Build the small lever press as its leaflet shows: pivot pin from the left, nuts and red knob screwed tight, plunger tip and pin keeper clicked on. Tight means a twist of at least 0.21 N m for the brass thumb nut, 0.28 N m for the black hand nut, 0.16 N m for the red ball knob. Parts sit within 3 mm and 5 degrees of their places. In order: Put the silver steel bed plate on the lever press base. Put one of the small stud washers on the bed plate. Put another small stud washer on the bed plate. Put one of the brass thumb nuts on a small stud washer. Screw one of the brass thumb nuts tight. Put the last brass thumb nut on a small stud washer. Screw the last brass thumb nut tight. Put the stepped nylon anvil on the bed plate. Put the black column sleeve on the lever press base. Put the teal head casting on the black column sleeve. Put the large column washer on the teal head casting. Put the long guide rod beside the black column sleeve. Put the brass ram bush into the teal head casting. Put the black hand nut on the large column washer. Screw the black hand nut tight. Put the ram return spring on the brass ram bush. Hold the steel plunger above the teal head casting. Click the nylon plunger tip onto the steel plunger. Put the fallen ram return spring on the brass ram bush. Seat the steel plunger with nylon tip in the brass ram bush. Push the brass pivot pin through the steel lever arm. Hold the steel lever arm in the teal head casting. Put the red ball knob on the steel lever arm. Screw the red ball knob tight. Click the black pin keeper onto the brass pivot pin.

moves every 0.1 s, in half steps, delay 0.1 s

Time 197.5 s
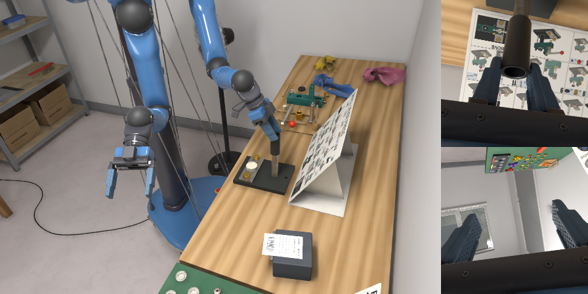C538 R426657398494542410600500494094e425671521 L532687489546587479540501591035e482657575

L499518502
L499540502
L500554500
L500560500
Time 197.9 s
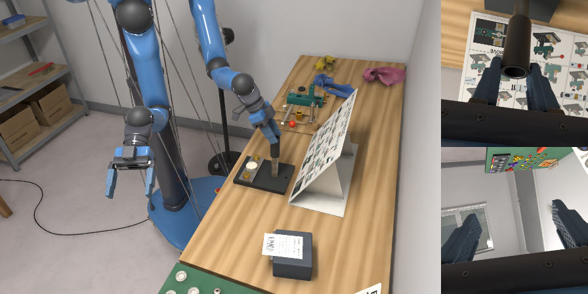C538 R426657398494542410600500494094e425671521 L532691489546587479540501592035e482658576

L500564500
L500562500
L500562500
L500558500
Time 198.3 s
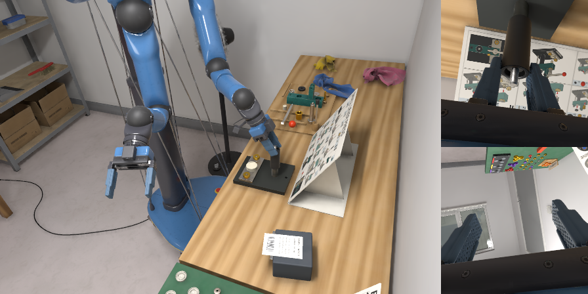C538 R426657398494542410600500494094e425671521 L532705489546586479540501592035e481659577

L500540500
L500522500
hold
hold
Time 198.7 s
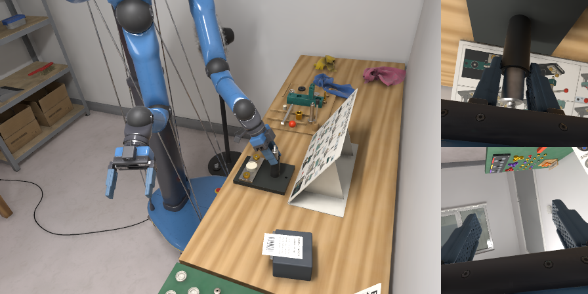C538 R426657398494542410600500494094e425671521 L532714489546586479540501592035e481659577

hold
L500502500500500500523
hold
hold
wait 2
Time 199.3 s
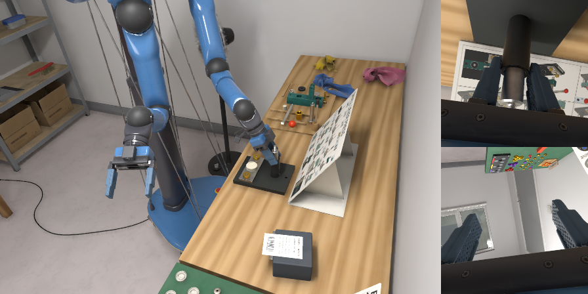C538 R426657398494542410600500494094e425671521 L532715489546586479540501592042e481659577

hold
L499498502
L499486502
L500472500
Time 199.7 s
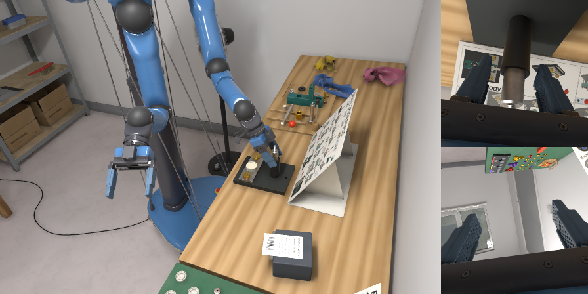C538 R426657398494542410600500494094e425671521 L532715489546586479540501592058e481659578

L502450501
L502430505500498500500
L506418514497490501500
L513418528495480502500
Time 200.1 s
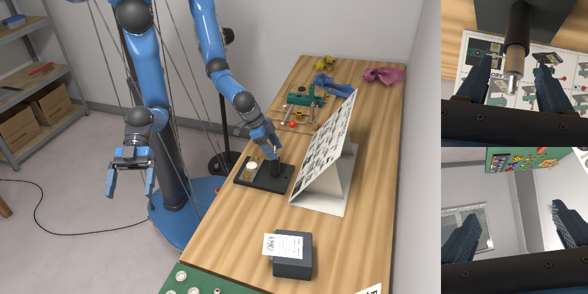C538 R426657398494542410600500494094e425671521 L532704490546586479540501592058e481660578

L523436553491464505500
L532458576488450506500
L541484595486440506500
L544504606485432508500
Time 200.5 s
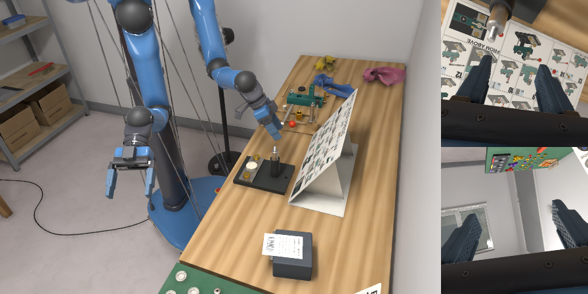C538 R426657398494542410600500494094e425671521 L537690501548587485515508598058e482661581

L546512611485428508500
L544512610483428507500
L543512608483428507500
L543512609485428508500
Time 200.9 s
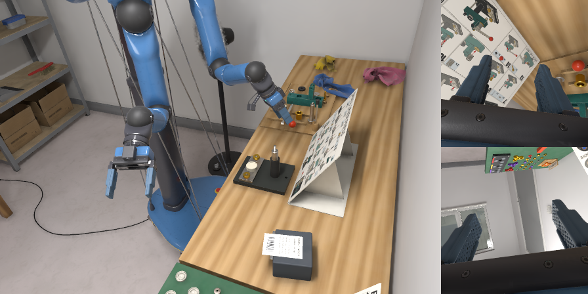C538 R426657398494542410600500494094e425671521 L546691525546589499463520591058e483665592

L543512609485428508500
L542512607483428507500
L542510607483430507500
L542510607485430508500
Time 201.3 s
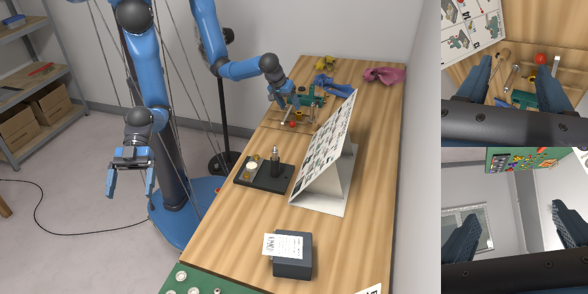C538 R426657398494542410600500494094e425671521 L555694549537592510420526554058e485667600

L540512606485428508500
L539512603483430507500
L539510603483430507500
L541510604483430507500
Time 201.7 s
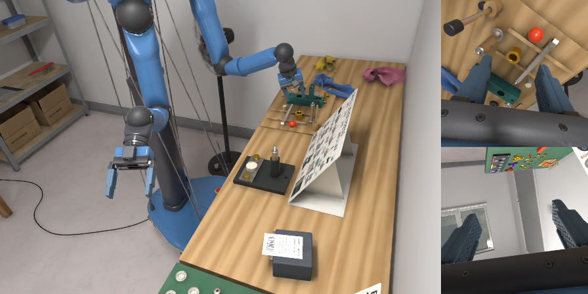C538 R426657398494542410600500494094e425671521 L564697572524596515403524501058e488668606

L542510602485430508500
L540512601485430508500
L540512601483430507500
L540512597484432506500
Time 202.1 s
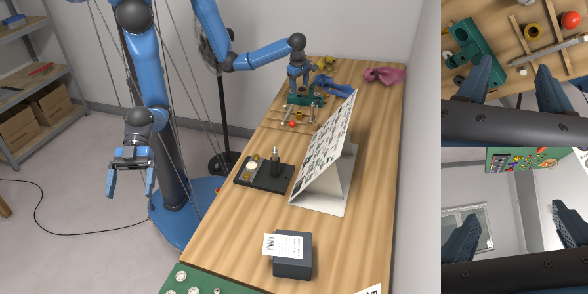C538 R426657398494542410600500494094e425671521 L573699596510599511416514447058e494667612

L535524588486438506500
L531540573488448506500
L522562551494464504500
L514576531497478501500
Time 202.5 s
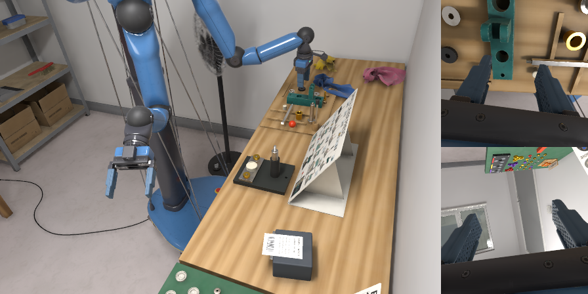C538 R426657398494542410600500494094e425671521 L580705615501600502450502414058e502664618

L505566513498490499500
L500546504500496500500
L499522502
L500506500
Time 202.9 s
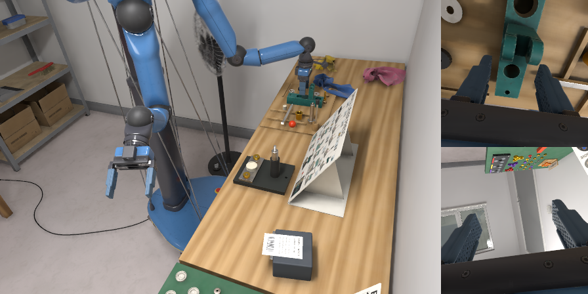C538 R426657398494542410600500494094e425671521 L582719620500600500460500408058e502664620

hold
hold
L500512500
L501528498
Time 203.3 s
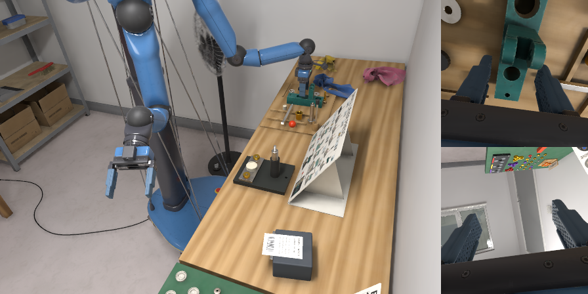C538 R426657398494542410600500494094e425671521 L582720620500600500460500408058e502664620

L500540500
L500544500498502499500
L500536500
L500522500
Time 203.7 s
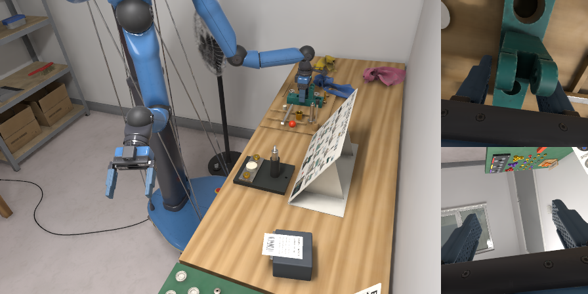C538 R426657398494542410600500494094e425671521 L582729620500600500459500409058e503664620

L500510500
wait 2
L500498500500500500460
L500498500500500500460
L500500500500500500460
L500500500
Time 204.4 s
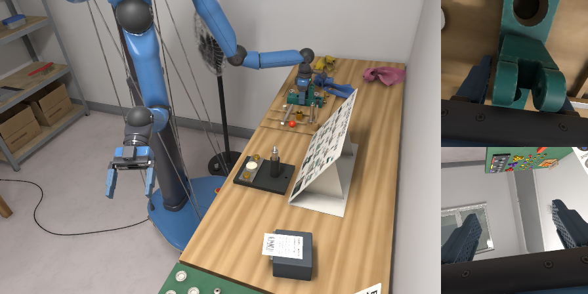C538 R426657398494542410600500494094e425671521 L582731620500600500459500409058e503664620

L500500500500500500460
L500498500500500500460
L500498500500500500490
L500498500500500500490
L500498500500500500490
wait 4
L500486500
